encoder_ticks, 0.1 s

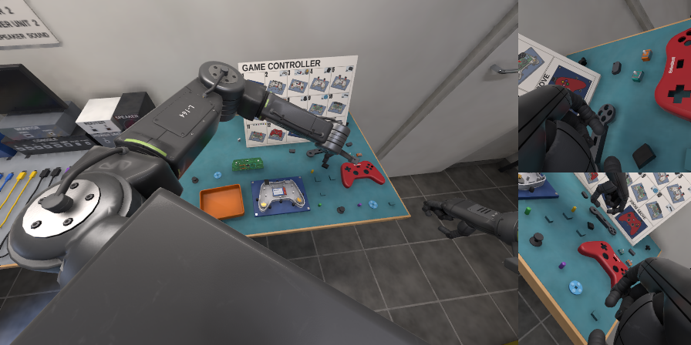R joints 88 85 -101 119 97 -43 -23, 431 -299 125, 1 0 -100, 64 77 1, 15, tips 14 20 91, 14 59 91, 5 37 63, -8 34 56, -17 33 50. L joints 85 17 -109 90 45 -62 87, 564 -7 59, -1 0 -100, -100 8 1, 15, tips 14 -20 90, 14 -58 92, 5 -37 62, -8 -34 55, -18 -33 50. Torso joints 764. Base. Head 29 59. Camera 113 30 569, 45 25 -85, 48 -88 0
3047,3019,895,3398,3152,1562,1782,15,14,20,91,14,59,91,5,37,63,-8,34,56,-17,33,50,3016,2240,812,3077,2565,1338,3037,15,14,-20,90,14,-58,92,5,-37,62,-8,-34,55,-18,-33,50,764,0,0,2048,2375,2715

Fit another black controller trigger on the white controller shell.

3042,3029,893,3396,3158,1562,1771,15,14,20,91,14,58,91,5,37,63,-8,34,56,-17,33,49,2976,2221,801,3039,2523,1355,3059,15,14,-21,91,14,-58,92,5,-36,63,-8,-34,55,-17,-33,50,764,0,0,2048,2375,2715
